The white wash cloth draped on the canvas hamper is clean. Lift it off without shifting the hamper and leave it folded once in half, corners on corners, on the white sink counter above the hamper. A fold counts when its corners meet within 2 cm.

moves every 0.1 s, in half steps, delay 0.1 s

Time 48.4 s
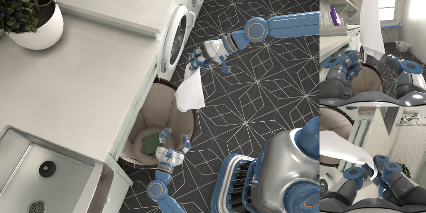C565 R524683381419557484444418489000t500493616i516509620m481507619e642637375 L506737332533500594594500467045t500535616i515467618m485467617e543728227

hold
hold
hold
hold
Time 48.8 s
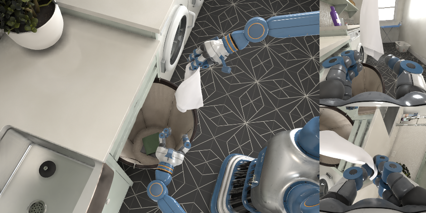C565 R524683381419557484444418489000t500493616i516509620m481507619e642637375 L506737332533500594594500467045t500535616i515467618m485467617e543728227

hold
hold
hold
hold
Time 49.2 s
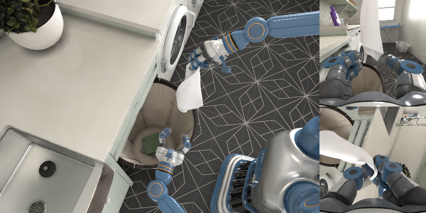C565 R524683381419557484444418489000t500493616i516509620m481507619e642637375 L506737332533500594594500467045t500535616i515467618m485467617e543728227

hold
hold
hold
hold
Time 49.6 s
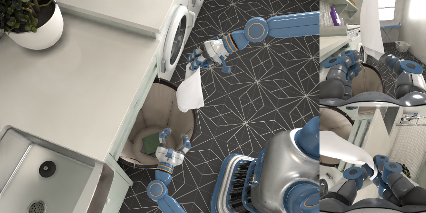C565 R524683381419557484444418489000t500493616i516509620m481507619e642637375 L506737332533500594594500467045t500535616i515467618m485467617e543728227

hold
hold
hold
hold
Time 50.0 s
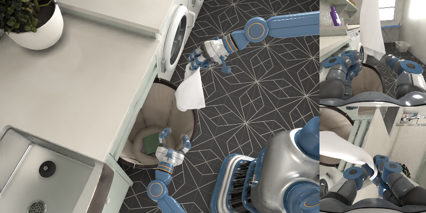C565 R524683381419557484444418489000t500493616i516509620m481507619e642637375 L506737332533500594594500467045t500535616i515467618m485467617e543728227

hold
R504500497500498500500 L503500499500502500500
R505500496500494500500 L505500496500504500500
R507500492500490500500 L509500491499506502500
R507502488500484500500 L515498490497508501500
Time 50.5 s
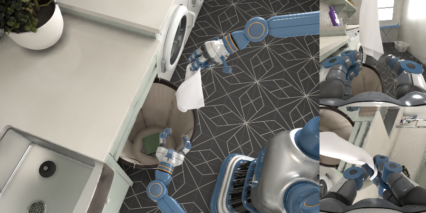C565 R524683380420557482444418487000t500493616i516510620m481507619e642637375 L506737332535500594594500465045t500535616i515467618m485467617e543728227

R510502482501478498500 L519498485497512501500
R513500480500476500500 L523500483496516503500
R515502476500470500500 L527500480495518504500
R517504473500464500500 L530498478496520503500
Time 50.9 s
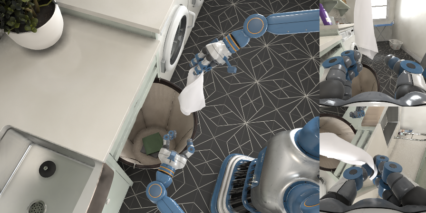C565 R526683376424557469447418478000t500493616i516510620m481507619e642638376 L511737328544503590590501456045t500535616i515467618m485467617e543726227

R519504469500460500500i499484491 L531500476496520503500
R521504466500456500500 L531500476495520504500
R523504462500454500500 L531500476495520504500
R523504462500454500500 L532500479496522503500
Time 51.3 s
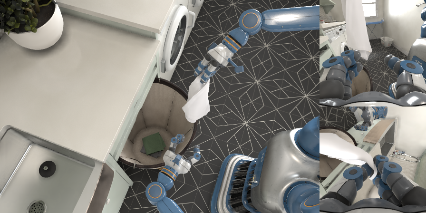C565 R531684369438558447456418462000t500493616i516510620m480506619e639640379 L518737323557507582582502443045t500535616i515467618m485467617e543723226

R522506464500452500500 L532500479496522503500
R523506462500452500500 L531500476496520503500
R523504462500452500500 L531498476496520503500
R523504462500452500500 L533498477495522504500
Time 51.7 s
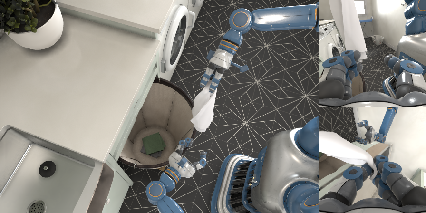C565 R535686361461558428473418449000t500493616i516510621m480505618e633643383 L524737318569511572572501431045t500535616i515467618m485467617e542720226

R523506462500452500500 L533500477495522504500
R523504462499454497500t500516488i499482490m505487493 L530500478496520503500e500500500
R522504460501454498500t500517488 L528500479496518503500
R521506461500452500500 L524500481498516504500
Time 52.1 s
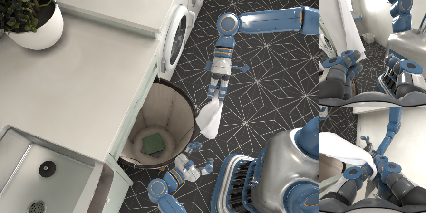C565 R540687353489558419492418443000t500493616i516510621m480505618e624648385 L531737313579515560561501421045t500535616i515467618m485467617e542718226

R521504461500452500500 L519498485498514504500
R522504464500456500500t500518487 L516498491497510501500
R521504466500460500500 L514500491497508501500
R517504468498462499500 L508500493
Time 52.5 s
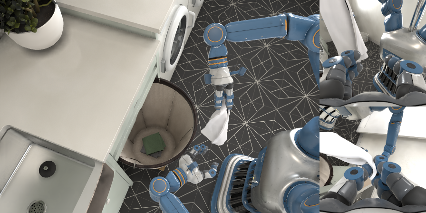C565 R545688344517558420513418444000t500493616i516510621m480504618e614652385 L535737310583517552553500415045t500535616i515467618m485467617e542717226

R514502474500468500500 L504498497500502500500
R513502475500472500500
R513502480500478500500
R509502487500482500500 L500500500
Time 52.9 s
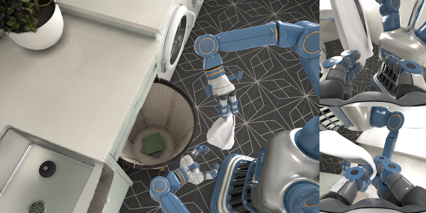C565 R548689338536558427525418448000t500493617i516510621m479504618e606656382 L536737309584517551552500415045t500535616i515467618m485467617e542717225

R506500489500488500500
R504500493500492500500
hold
hold
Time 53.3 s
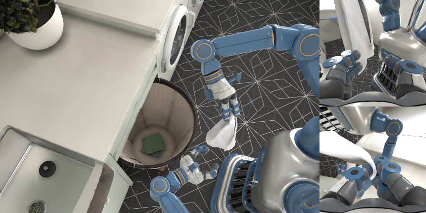C565 R549689337542558430530418450000t500493617i516511621m479504618e603657381 L536737309584517551552500415045t500535616i515467618m485467617e542717226

R501498498
R501498498
hold
hold
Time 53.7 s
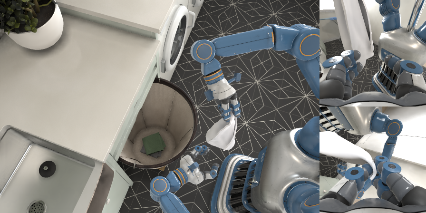C565 R549689336542558430530418450000t500493617i516511621m479504618e603657381 L536737309584517551552500415045t500535616i515467618m485467617e542717226

hold
hold
hold
hold
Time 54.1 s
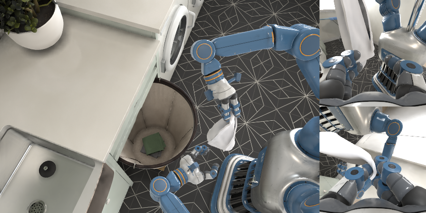C565 R549689336542558430530418450000t500493617i516511621m479504618e603657381 L536737309584517551552500415045t500535616i515467618m485467617e542717226

hold
hold
hold
hold
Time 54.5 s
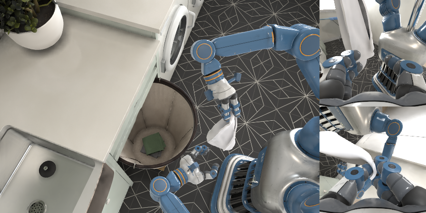C565 R549689336542558430530418450000t500493617i516511621m479504618e603657381 L536737309584517551552500415045t500535616i515467618m485467617e542717226

hold
hold
hold
hold
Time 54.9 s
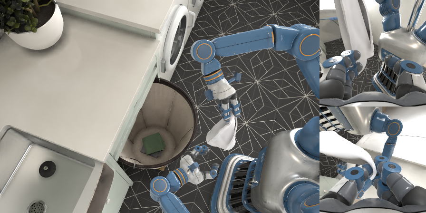C565 R549689336542558430530418450000t500493617i516511621m479504618e603657381 L536737309584517551552500415045t500535616i515467618m485467617e542717226

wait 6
L508502502t500495500i500506500m500505500
L517504507t500489500i500512500m500511500
L528506511500498500500t500488500i500512500m500512500
L537508516t500497499i500502499m500502499
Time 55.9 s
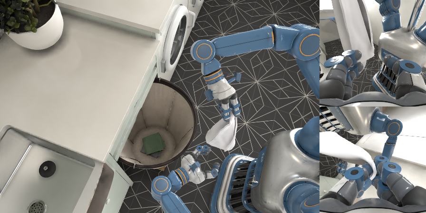C565 R549689336542558430530418450000t500493617i516511621m479504618e603657381 L538738310584517551552500414038t500531616i515471618m485470618e543717225

L541510517500498500500t500493497i500507497m500506498
L541510517500496500500t500496500i500504500m500505500
L537510516t500495499i500505499m500504499
L532508517t500492496i500507497m500507497
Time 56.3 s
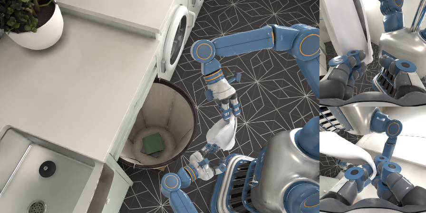C565 R549689337542558430530418450000t500493617i516511621m479504618e603657381 L546740314583517553554500416022t500523615i515479617m485477617e544717222

L526506519t500500501i500499500m500500501
L523504517t500498499i500502499m500503499
L522502514t500503503i500498502m500498502
L520502513t500500501i500500501m500501500
